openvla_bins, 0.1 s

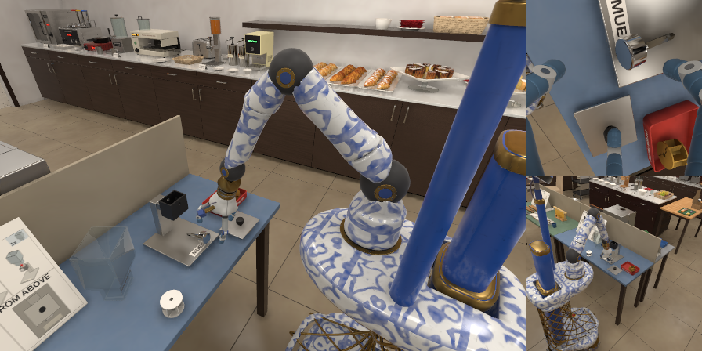R -155 170 981, -26 76 59, -31 -65 70, 107, tips 0 -62 147, 54 30 147, -53 31 147. Base. Camera 761, 0 -84 -54

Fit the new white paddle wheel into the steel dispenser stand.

124 139 113 126 128 129 193 128 128 128 128 128 128 128 128 128 128 128 128
